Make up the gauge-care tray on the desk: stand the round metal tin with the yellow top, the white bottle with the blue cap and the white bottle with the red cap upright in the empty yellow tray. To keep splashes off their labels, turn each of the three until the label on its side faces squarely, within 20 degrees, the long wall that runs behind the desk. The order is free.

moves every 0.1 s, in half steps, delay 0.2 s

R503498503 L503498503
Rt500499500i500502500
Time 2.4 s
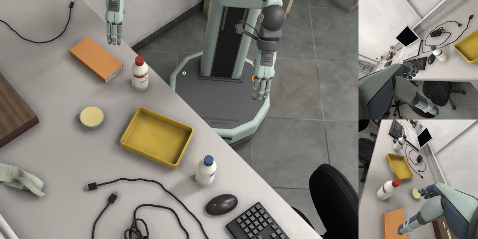C561 R470820504501600501494501400080t513490603i518589604m503590605r489590602e524747543 L573808451500600500505500600080t513510603i518411604m503411605r489410602e622756525

Rt500493497i500508496m500505498r500502499
Rt499487493i500512493m500512493r500508496
Rt500483488i500518488m500514491r500512493
Rt499486489i500516487m500513490r500518488
Rt501492493m500510492r500513490
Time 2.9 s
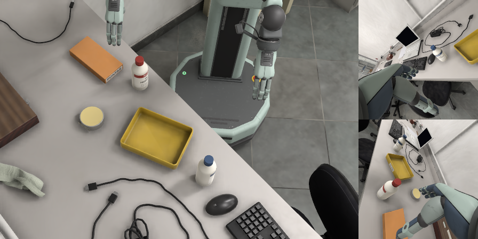C561 R470820504501600501494501400080t512478597i518598600m503600599r489597599e524747543 L573808451500600500505500600080t513510603i518411604m503411605r489410602e622756525

Ri500505493m500507494r500509493
Rt501498497i500503497
Rt500499499i500501500m500500501r500499500
R497506489t500504503i500497503m500495504r500494504
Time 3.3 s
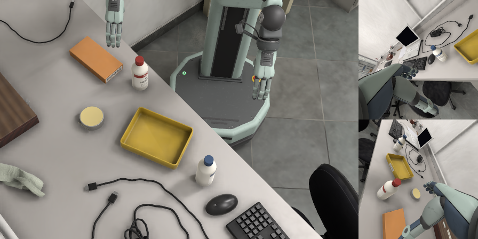C561 R470820504501600501494501400080t513470590i518610589m503610591r489611588e524747543 L573808451500600500505500600080t513510603i518411604m503411605r489410602e622756525

R490520470499502501500t500508507i500492506m500492507r500491507
R482536450t500511509i500490508m500490508r500489508
R476546433499502501500i500489508m500494504r500495504
R472554424500504500500t500506503i500495503m500494503r500495503
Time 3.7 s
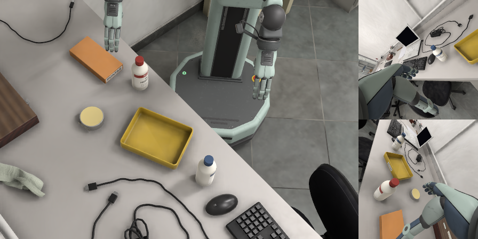C561 R467825498500600500494500400080t513476596i518603595m503603598r489602595e521749539 L573807451500600500505500600080t513510603i518411604m503411605r489410602e622756525

R469556421500504500500t500504502i500495503m500496502r500497502
R469556418499504501500t500501500i500495502m500496502
R471556419499504501500t500495497i500499501m500499501
R471556419499504501500t500498498i500500501
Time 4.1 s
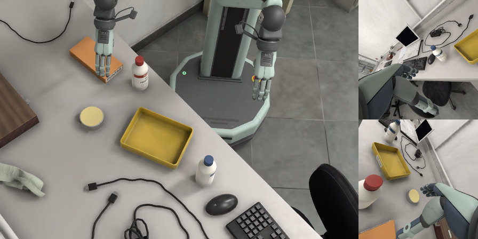C561 R460838480501600501491501400080t513483600i518596600m503597601r489597598e512759528 L572808451500600500505500600080t513510603i518411604m503411605r489410602e622756525

R469556418499504501500t500503501i500501499
R471556419499504501500t500514505i500492502m500495501e461572460
R473550428499504501500t500499500i500500499m500499500
R478542441t500499500i500502499
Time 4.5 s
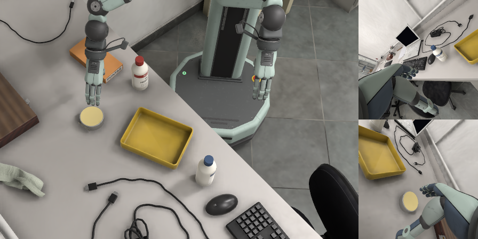C561 R453852459500600500488500401080t513487601i517592601m503594602r489597598e503772519 L572808451500600500505500600080t513510603i518411604m503411605r489410602e623756525

R483532455499502501500t500506502i500498501m500498501
R492518475t500519505i500490504m500494502
R500504492t500521504i500488504m500493501
Rt500491497i500506498m500504499
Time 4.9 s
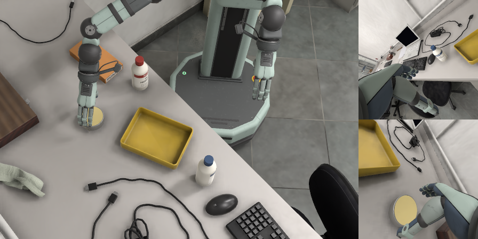C561 R449858450500600500486500401080t513492603i517590602m503592603r489597598e496782516 L572808451500600500505500600080t513510603i518411604m503411605r489410602e623756525

R503496503
hold
Ri500503499
R503512503
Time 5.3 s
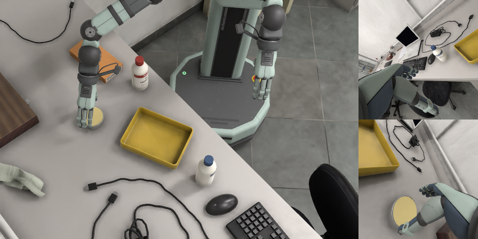C561 R449858450500600500486500401080t513485601i518595601m503596602r489597598e496783516 L573807451500600500505500600080t513510603i518411604m503411605r489410602e623756525

R503534506
R504544507
R504542504
R503530503
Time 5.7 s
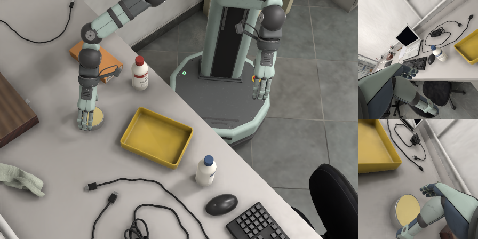C561 R449866450500600500486500401080t513483600i518596601m503596602r489597598e496786515 L573808451500600500505500600080t513510603i518411604m503411605r489410602e623756525

R503520503
R503510503
hold
hold
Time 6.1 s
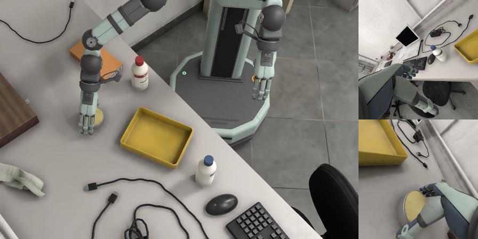C561 R449870451500600500486500401080t513483600i518596601m503596602r489597598e495789514 L573808451500600500505500600080t513510603i518411604m503411605r489410602e623756525

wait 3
R504496504
hold
L503500503
R503496503
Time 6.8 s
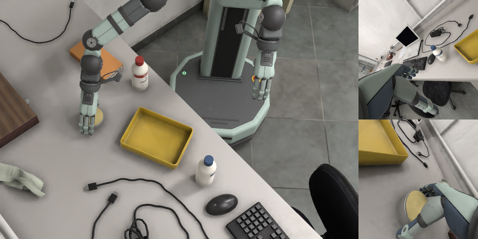C561 R450870451500600500486500401080t513483600i518596601m503596602r489597598e496788514 L573808451500600500505500600080t513510603i518411604m503411605r489410602e623756525

hold
Rt500501501i500497502m500498501r500498501
Rt500504503i500494504m500495503r500495503
Ri500493504r500495503
Rt500506503i500492503m500495503r500495503
Rt500507502i500494502m500495501r500494501
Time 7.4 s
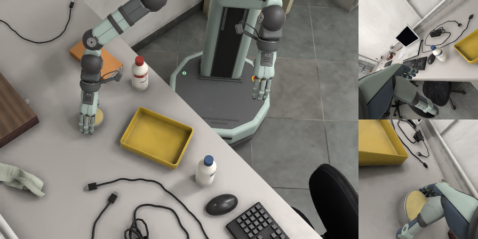C561 R450870451500600500486500401080t513485601i518592603m503593604r490594600e496788514 L573808451500600500505500600080t513510603i518411604m503411605r489410602e623756525

Rt500506502i500497501m500494501r500494501
Ri500496500m500495500r500495500
Rt500497499i500499500m500495500r500495500
Rm500496500r500495500
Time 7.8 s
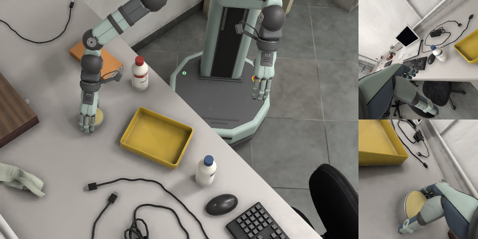C561 R450870451500600500486500401080t513491604i517586605m503587605r490587602e496788514 L573808451500600500505500600080t513510603i518411604m503411605r489410602e623756525

Ri500501500m500495500r500495500
Rm500495500r500495500
Rm500495500r500495500
Rt500512503i500496501m500499500r500498500
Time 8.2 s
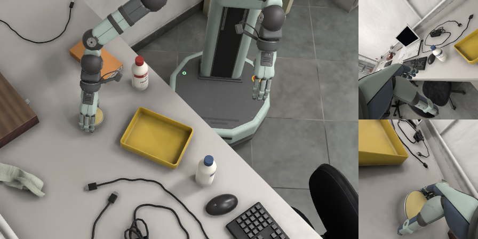C561 R450870451500600500486500401080t513489603i518585605m503582605r490580602e496788514 L573808451500600500505500600080t513510603i518411604m503411605r489410602e623756525

Rt500523504i500490502m500497500
Rt500532503i500485502m500494500
Rt500529502i500486502m500490500r500494500
R503496500t500526502m500488500
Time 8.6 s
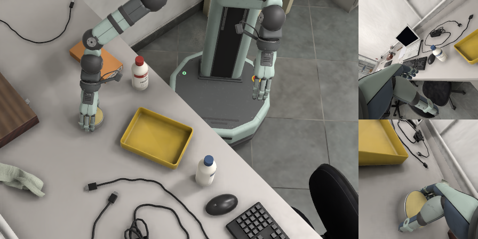C561 R450870451500600500486500401074t513495605i518582606m503582605r489580602e496788514 L573808451500600500505500600080t513510603i518411604m503411605r489410602e623756525

R504478501r501492500
R508456500500502500500t499526501
R528442494500504500500i499487501
R552440485500506500500
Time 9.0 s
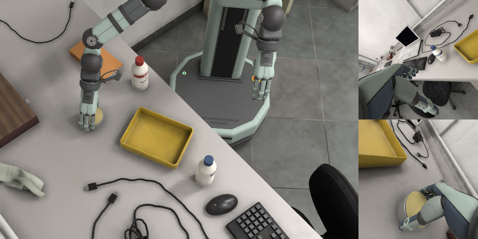C561 R450866450500600500485500401073t513495605i518581606m503581605r489578602e497785514 L572808451500600500505500600080t513510603i518411604m503411605r489410602e623756525

R576456475501508501500
R592480471501508501500
R599492466500510500500
R599496466500510500500e582498486
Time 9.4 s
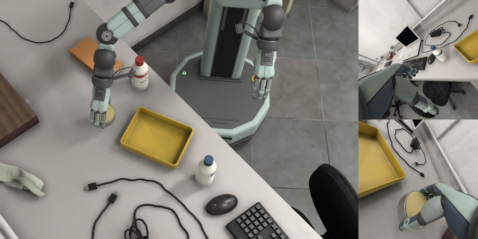C561 R465857446500600501480500402073t513495604i518580606m503581605r489578602e511777513 L573808451500600500505500600080t513510603i518411604m503411605r489410602e623756525

R598494468500510500500e581502490
R596494469500510500500
R599494466499510501500t498526501
R598496468499510501500
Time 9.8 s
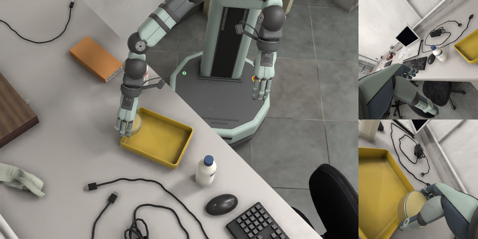C561 R489857437500600501471501404073t513495604i518580606m503581605r489578602e529777512 L573808451500600500505500600080t513510603i518411604m503411605r489410602e622756525

R591496469500508500500e538500504
R581496473499508499500e517494506
R562496480499506499500e510498504
R545496486e506502500
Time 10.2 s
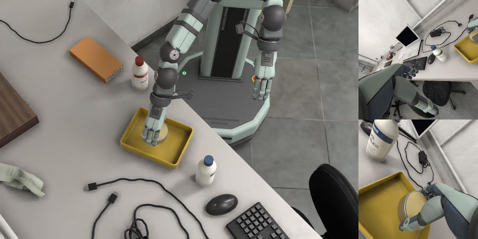C561 R507856431500600500466500406073t513495604i518580606m503581605r489578602e539776514 L573808451500600500505500600080t513510603i518411604m503411605r489410602e622756525

R527496493e500502497
hold
R500498503500502500500
hold
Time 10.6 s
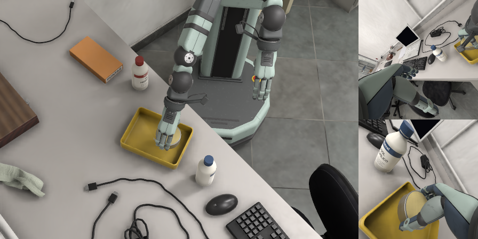C561 R513856429500600500465500406073t513495604i518580606m503581605r489578602e540775514 L573808451500600500505500600080t513510603i518411604m503411605r489410602e623755525

hold
Rt497525502m501490500
hold
hold
R500498503
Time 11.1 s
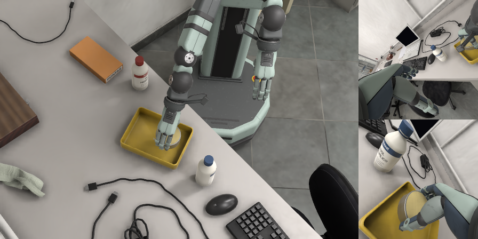C561 R513856429500600500464500407073t512494604i518580606m503581606r489578602e540775514 L573808451500600500505500600080t513510603i518411604m503411605r489410602e623755525

hold
R500498503
Rt500525502i499489501
hold
R501512504
R501536504499500501500e483514489
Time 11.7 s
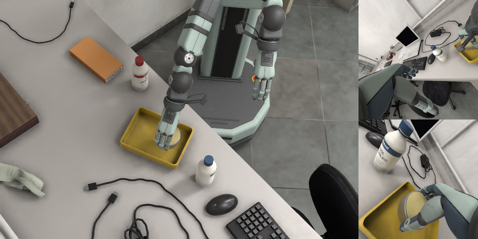C561 R513856429500600500464500407073t512494604i518580606m503581606r489578602e540776514 L573808451500600500505500600080t513510603i518411604m503411605r489410602e623755525

R503546503e473516487
R500538503e480518489
R501530504
R503522503
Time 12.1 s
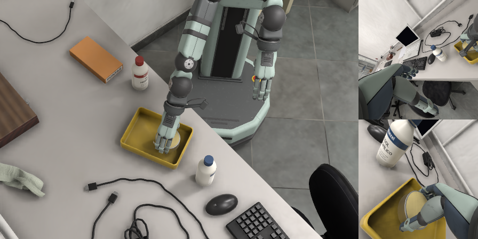C561 R513866429500600500464500407073t512494604i518580606m503581606r489578602e537778512 L573808451500600500505500600080t513510603i518411604m503411605r489410602e622756525

R501510501
R503504503
Rt501525502r501493501
hold
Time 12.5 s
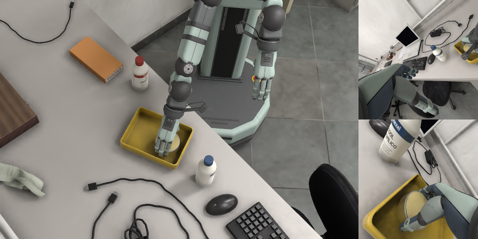C561 R513869429500600500464500407073t512494604i518580606m503581606r489578602e536780511 L573808451500600500505500600080t513510603i518411604m503411605r489410602e622756525

hold
Rt500512502i499494501m500495500r500497500
Rt499500500i500500501m500501500r500500499
Rt499500500i500501500r500501500
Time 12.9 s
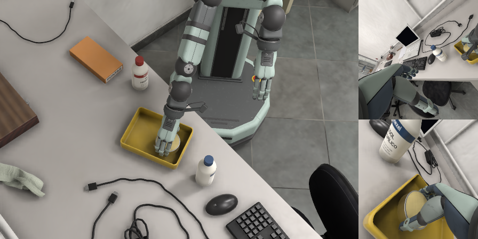C561 R513869429500600500464500407074t513494604i518580606m503581606r489578602e537780511 L573808451500600500505500600080t513510603i518411604m503411605r489410602e622756525

Rt499500500m500501500r500501500
Rt499501500i500498500m500501500r500502500
Rt500501501m500502500
Rt500499500i500504499m500505500r500505500
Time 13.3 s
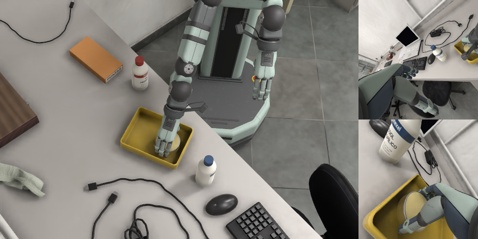C561 R513868429500600500464500407080t512490603i518582606m503582606r489579602e537780511 L573808451500600500505500600080t513510603i518411604m503411605r489410602e622756525

Rt500496498i500510496m500509498r500508499
Rt500496498i500512494m500508498r500510499
Rt500498498i500508496r500509499
Rt500500499i500503499
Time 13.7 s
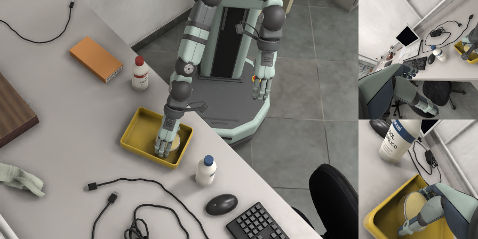C561 R513869430500600500464500407080t512486602i518589604m503590604r489588602e537780511 L573808451500600500505500600080t513510603i518411604m503411605r489410602e622756525

Rt500501500
Rt500501501
hold
hold
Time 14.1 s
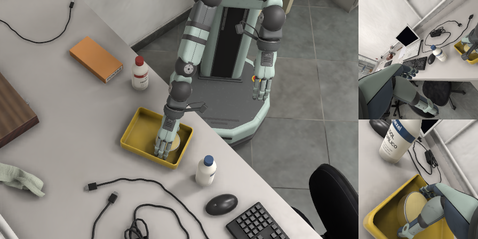C561 R513869429500600500464500407080t512486602i518592603m503592604r489593601e537780511 L573808451500600500505500600080t513510603i518411604m503411605r489410602e622756525

hold
R503478500499500499500
R506458494499500496500
R517446486496500487500
R530440473492500480500
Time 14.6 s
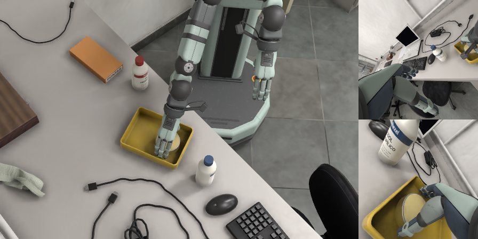C561 R514863428502600499464500407080t512486602i518592603m503592604r489593601e536778512 L573808451500600500505500600080t513510603i518411604m503411605r489410602e622756525

R540438461490502476500
R547440454489502472500
R551446452487500470500
R551444452486502469500
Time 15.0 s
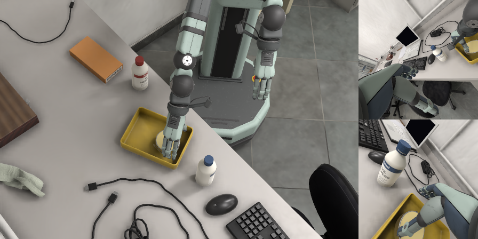C561 R522851420519598492463500407080t512486602i518592603m503592604r489593601e531775513 L573808451500600500505500600080t513510603i518411604m503411605r489410602e622756525

R550446454483502472500
R550446454482500473500
R548450458482500476500
R543456463485500482500
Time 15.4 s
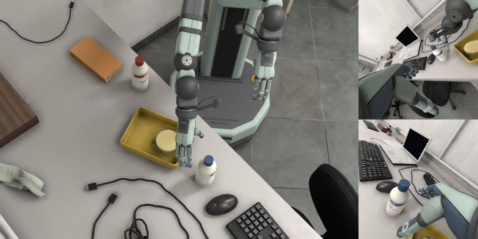C561 R534839408540590481462498408080t512486602i518592603m503592604r489593601e526778511 L573808451500600500505500600080t513510603i518411604m503411605r489410602e622756525

R535466470489500486500
R526476480493500490500
R514486492496500493500
R506492500497500497500
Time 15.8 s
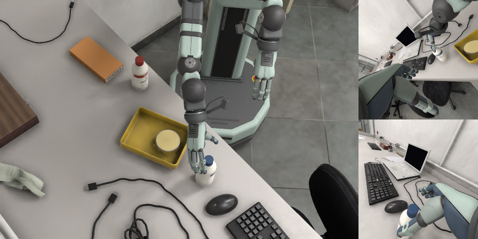C561 R542831401550582474461495408080t512486602i518592603m503592604r489593601e525783509 L573808451500600500505500600080t513510603i518411604m503411605r489410602e623756525

hold
hold
R501500504
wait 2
R501500504
hold
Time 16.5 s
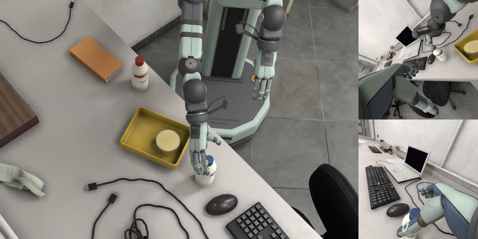C561 R543831400551581473461494408080t512486602i518592603m503592604r489593601e525784509 L573808451500600500505500600080t513510603i518411604m503411605r489410602e623756525

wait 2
R501524504t500504501i500494502m500497501r500495501
R500550506501500501500t500505502i500493502m500496501r500493501
R499564504m500496501
R499564504m500497501r500496500
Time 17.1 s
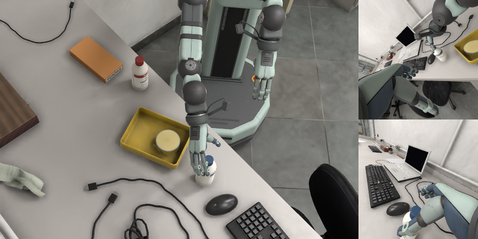C561 R543836401551582474461495408080t513489603i518587605m503590604r489589602e525785508 L573808451500600500505500600080t513510603i518411604m503411605r489410602e623756525

R499556504t500502501i500497501m500495501r500497500
R501540504i500498500m500495500
R501524504t500502501
R501518504t500503501m500501500r500499500
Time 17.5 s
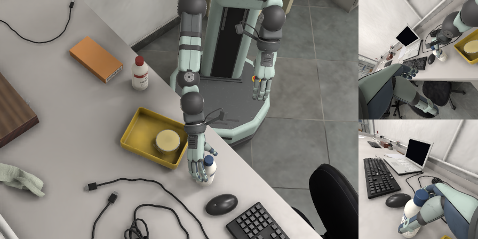C561 R542850401551582474461495408079t513492604i518583605m503584605r489584602e525791506 L573808451500600500505500600080t513510603i518411604m503411605r489410602e623756525

R501508504t500507502i500497501m500499501
Rt500501500i500500501m500499500
Rt500501500i500499500m500499500
Rt500507501i500495500m500498500
